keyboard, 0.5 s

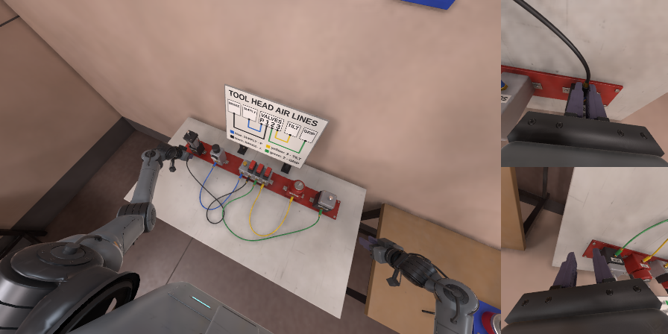R 499 784 0, -5 91 40, -99 0 -12, 32. L -363 886 465, 18 92 36, -90 0 44, 12. Base. Camera 948, 0 91 40, 100 0 0

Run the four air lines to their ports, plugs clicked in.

L> d10 r4 w22 i2 l1 x12 B 0 0 0.1
